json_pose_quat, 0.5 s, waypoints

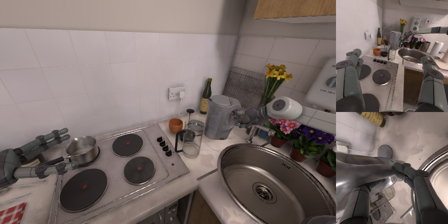R 484 -675 191, 71 0 -70, -62 -47 -63, 9, tips 0 -12 144, 12 11 147, -12 17 147. L 461 65 330, 20 -98 -7, -98 -21 6, 126, tips 0 75 145, 12 -74 147, -12 -74 147. Camera 119 -47 599, 75 -41 -51, -46 -89 3
{"right": {"position": [0.484, -0.675, 0.191], "rotation": [0.201, -0.790, 0.476, -0.329], "gripper": 0.009, "thumb": [0.000, -0.012, 0.144], "index": [0.012, 0.011, 0.147], "middle": [-0.012, 0.017, 0.147]}, "left": {"position": [0.461, 0.065, 0.330], "rotation": [0.446, 0.582, -0.444, 0.514], "gripper": 0.126, "thumb": [0.000, 0.075, 0.145], "index": [0.012, -0.074, 0.147], "middle": [-0.012, -0.074, 0.147]}}

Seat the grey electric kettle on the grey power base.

{"right": {"position": [0.484, -0.674, 0.196], "rotation": [0.222, -0.781, 0.477, -0.335], "gripper": 0.000, "thumb": [0.000, 0.016, 0.128], "index": [0.012, -0.012, 0.134], "middle": [-0.012, -0.014, 0.132]}, "left": {"rotation": [0.446, 0.582, -0.444, 0.515]}}
